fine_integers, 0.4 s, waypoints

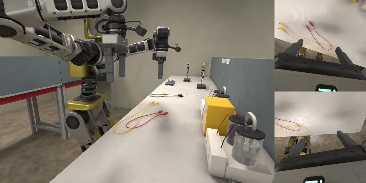R 271 -379 287, 0 0 -100, 0 -100 0, 110. L 401 -45 251, 0 0 -100, 0 -100 0, 110. Base. Camera 426 -839 350, -18 95 -23, 98 19 0
27076,-37857,28680,31412,6,-2,11000,40126,-4536,25123,31410,6,-1,11000,0,0,0

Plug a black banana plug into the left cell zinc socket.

27075,-37863,28675,31416,3,4,11000,40328,-3541,24729,31443,4,129,10500,-6,-1,-8
